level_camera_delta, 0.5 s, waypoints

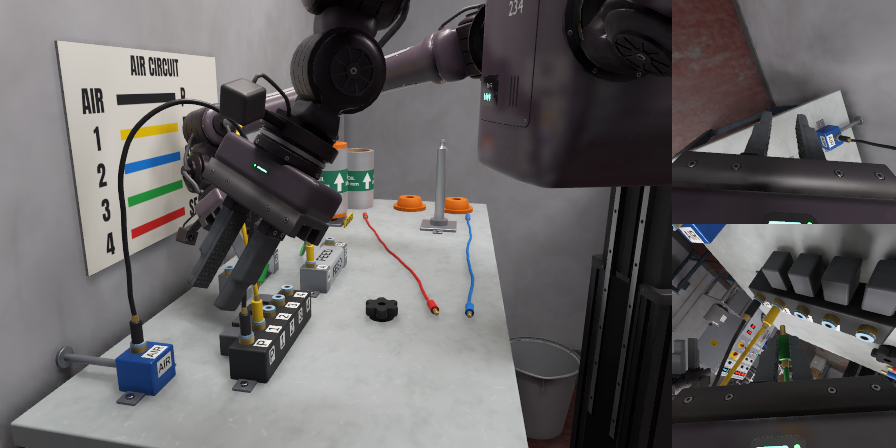R -112 248 696, 46 53 -71, 45 55 70, 12. L -104 165 423, -50 85 -16, -73 -32 60, 27. Base. Camera 356, 0 26 97, 100 1 0

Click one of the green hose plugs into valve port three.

R514497520525525473488 B500500500
